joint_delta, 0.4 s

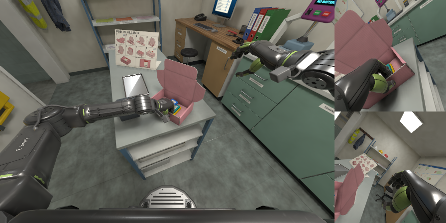R joints 89 81 -70 124 59 -37 41, 514 -266 1182, 61 22 -76, 72 25 65, 52, tips 15 13 124, 21 81 125, 4 80 125, -12 81 122, -28 83 109. L joints 72 32 -88 106 42 -48 45, 501 -12 904, 15 -14 -98, -72 66 -20, 0, tips 16 -40 124, 23 -52 125, 5 -52 124, -12 -51 121, -28 -50 109. Torso joints 420. Base. Head 0 49. Camera 101 -1 1386, 66 0 -75, 0 -100 0

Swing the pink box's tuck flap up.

R500500500500500500500499t500500500i500500500m500500500r500500500l500500500 L472400519493366331688500t501470485i496517492m500506497r501504498l502501500 B500500500
